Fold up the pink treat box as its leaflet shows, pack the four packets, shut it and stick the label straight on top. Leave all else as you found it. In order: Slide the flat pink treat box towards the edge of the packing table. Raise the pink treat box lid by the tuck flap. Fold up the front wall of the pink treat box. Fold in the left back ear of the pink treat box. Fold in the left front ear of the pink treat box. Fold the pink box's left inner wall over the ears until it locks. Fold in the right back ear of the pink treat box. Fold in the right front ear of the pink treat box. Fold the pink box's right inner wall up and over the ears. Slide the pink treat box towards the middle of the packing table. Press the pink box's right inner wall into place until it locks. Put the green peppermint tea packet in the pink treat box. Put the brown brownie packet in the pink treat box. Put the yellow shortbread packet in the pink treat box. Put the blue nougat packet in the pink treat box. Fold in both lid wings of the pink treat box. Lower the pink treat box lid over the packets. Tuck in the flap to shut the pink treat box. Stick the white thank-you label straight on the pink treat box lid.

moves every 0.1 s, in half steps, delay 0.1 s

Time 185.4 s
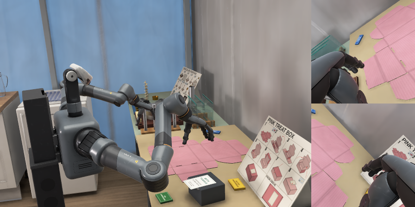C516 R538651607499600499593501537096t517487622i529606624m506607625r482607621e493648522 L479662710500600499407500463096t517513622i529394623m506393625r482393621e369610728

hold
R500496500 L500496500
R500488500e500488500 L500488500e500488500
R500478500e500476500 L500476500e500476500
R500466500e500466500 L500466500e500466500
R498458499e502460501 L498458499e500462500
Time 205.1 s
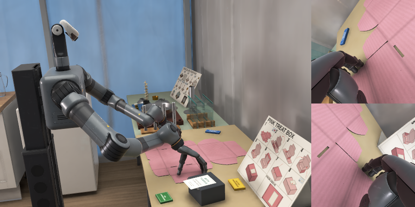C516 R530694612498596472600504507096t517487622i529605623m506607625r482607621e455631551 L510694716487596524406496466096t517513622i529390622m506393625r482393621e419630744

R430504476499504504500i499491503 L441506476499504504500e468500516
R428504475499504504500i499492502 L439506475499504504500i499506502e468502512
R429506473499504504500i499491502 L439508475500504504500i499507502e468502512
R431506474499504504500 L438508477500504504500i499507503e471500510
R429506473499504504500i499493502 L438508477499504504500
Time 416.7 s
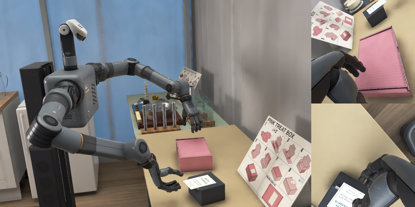C516 R513675553591531529471595491034t517521624i526572625m506572624r485572621e406597510 L537662679496600508451491587078t516501624i528406625m506406625r483406621e460588748

R509522503e507528505
Re501512503
hold
hold
R511502504t500504500i500496500m500498500r500498500
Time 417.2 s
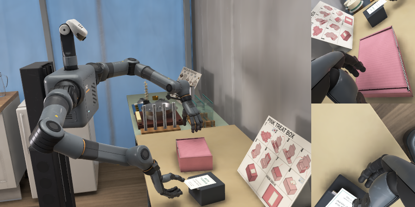C516 R515678554590531531471595489034t517521624i526572625m506572624r485572621e406601511 L537662679496600508451491587078t516501624i528406625m506406625r483406621e460588748

R522504508t500506500i499494500m500495500r500495500
R530504511502498501500t500506500i499494500
R533504510t500505500i499494500m500495500r500495500
R529504509t500504500i499494500m500495500r500495500
R522502508t500505500i499494500m500495500r500495500
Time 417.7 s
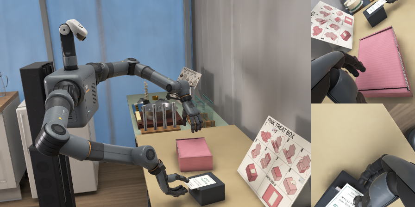C516 R521679556589531532471595490021t517528624i525565625m506567624r486567621e411605512 L537662679496600508451491587078t516501624i528406625m506406625r483406621e460588748

R513502505t500505500i499494500m500495500r500495500
Rt500505500i499494500m500495500r500495500
Rt500505500i499493500m500495500r500495500
Rt500505500i499493499m500495500r500495500
Rt500505500m500495500r500495500
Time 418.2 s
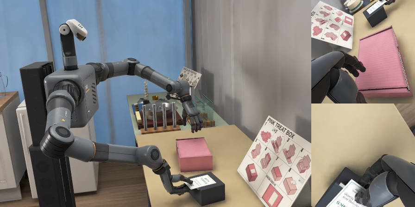C516 R524680557589531532471595490005t517535624i524556625m506558625r486559621e414607513 L537662679496600508451491587078t516501624i528406625m506406625r483406621e460588748

Rt500505500m500495500r500495500
Rt500502499m500500499r501494500
Rt501506497i500495498m500500499r501494500
R500496500t501508497i499494498
R500478500
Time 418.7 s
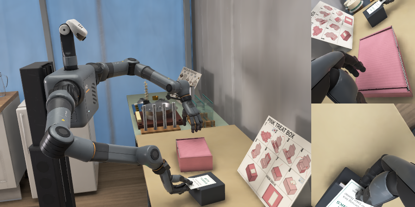C516 R524680557589531532471595490000t517538624i524553625m506554624r487551621e413607513 L537662679496600508451491587078t516501624i528406625m506406625r483406621e460588748

R500454500
R499434502i499493498m500499500r500499500
R498424506
R500434530m500498499
R502456556500502500500i500495498
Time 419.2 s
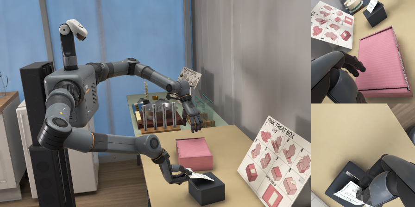C516 R524667558589531532471595490000t517539623i524551625m506555624r487548621e413597511 L537662679496600508451491587078t516501624i528406625m506406625r483406621e460588748

R505472583500506500500
R507480601499508502500 L501502503
R507486607499512502500e556582534
R509486608499514502500e564582545 L499500502
R510488606501514503500e571572554
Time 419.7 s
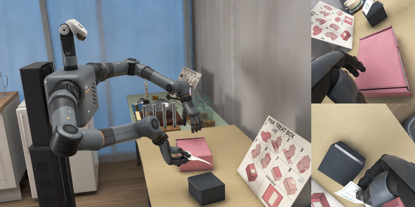C516 R525658580591532526469595491000t517539623i524551625m506555624r487548621e423609515 L537662679496600508451491587078t516501624i528406625m506406625r483406621e460588748

R510488606501514503500
R510494606499514502500 L501500498
R510496606499514502500
R510500606501514503500
R509500608501514503500
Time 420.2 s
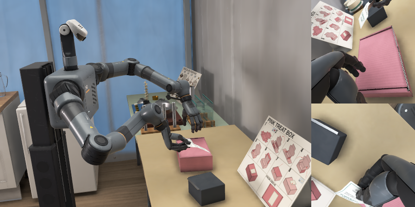C516 R528656609593534514466594495000t517539623i524551625m506555624r487548621e444625534 L538662679496600508451491587078t516501624i528406625m506406625r483406621e460588748

R507498607499512502500
R508494605499510502500e551514602
R508490603501508503500e545508602
R508490599501506503500
R507498579
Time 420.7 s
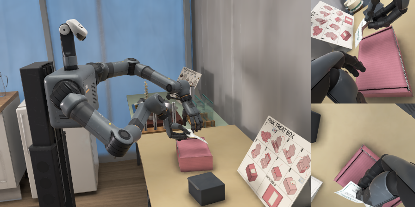C516 R530654640593536503464593499000t517539623i524551625m506555624r487548621e462629566 L537662679496600508451491587078t516501624i528406625m506406625r483406621e460588748

R504504553
R501504526
hold
hold
R501500498
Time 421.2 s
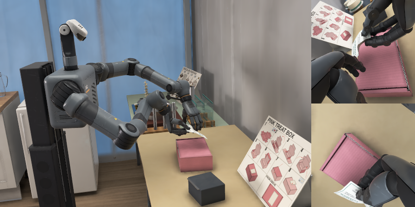C516 R531655650593536502464593499000t517539623i524551625m506555624r487548621e464629573 L537662679496600508451491587078t516501624i528406625m506406625r483406621e460588748

R500504500
R501520498500496504500m500497499
R500538496499494508500
R496546494499494508500
R491546495499496508500
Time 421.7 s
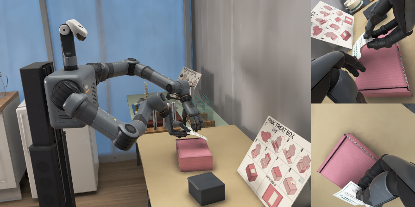C516 R531659650592539504461592498000t517539623i524551625m506554624r487548621e463629572 L537662679496600508451491587078t516501624i528406625m506406625r483406621e460588748

R488540498
R487534500
R489530500
R491526501
R496514500
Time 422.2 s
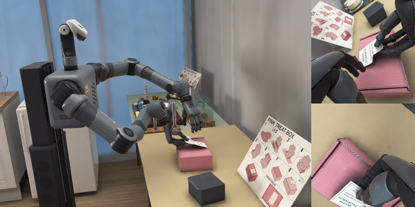C516 R528670649590542506458591497000t517539623i524551625m506554624r487548621e460632571 L537662679496600508451491587078t516501624i528406625m506406625r483406621e460588748

R498504499
hold
hold
R497500503500502500500 L502502484501508498500
R492500504500506500500 L507504464501518496500
